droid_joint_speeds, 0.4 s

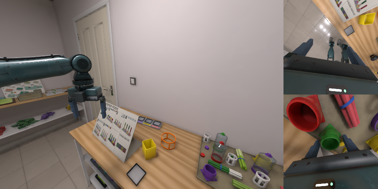R joints 81 73 -121 42 -67 53 -151, 376 -737 41, 8 -18 -98, 89 45 -1, 74. L joints 129 42 -111 89 118 -97 43, 473 236 385, 0 0 -100, 0 -100 0, 110. Torso joints 426. Base. Head 2 19. Camera 123 3 597, 95 3 -32, 3 -100 0

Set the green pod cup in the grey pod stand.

[-0.06, -0.03, 0.01, -0.05, 0.05, -0.02, -0.03, 0.45, 0.00, 0.00, 0.00, 0.00, 0.00, 0.00, 0.00, 0.00, 0.000, 0.000, 0.000, 0.000, 0.00, 0.00]
